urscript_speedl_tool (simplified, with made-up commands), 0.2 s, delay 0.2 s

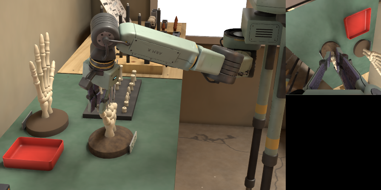R -120 494 1052, -12 95 29, -86 -25 44, 14. Base. Camera 1491, 0 40 92, 100 -1 0

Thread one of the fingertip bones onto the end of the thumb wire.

speedl(in_tool([-0.001, 0.001, -0.004, 0.00, 0.00, 0.00]), a=5)
rq_move(204)
set_base([0.000, 0.000, 0.00])
